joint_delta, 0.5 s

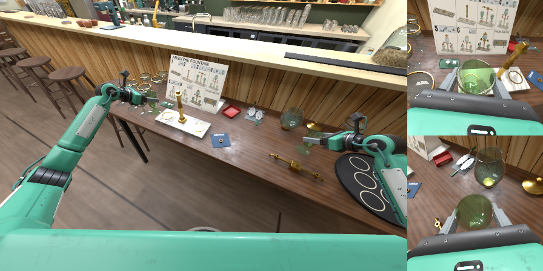R joints -9 53 23 113 -107 63 -16, 549 -492 120, 71 30 -63, 38 -92 -1, 70. L joints 46 42 -28 87 -104 57 -23, 766 285 182, 64 -57 -51, -66 -75 1, 69. Torso joints 578. Base. Camera 133 0 588, 67 1 -74, 1 -100 0

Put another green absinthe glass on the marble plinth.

R661498313530483516530490 L500501501501501500500490 B500500500
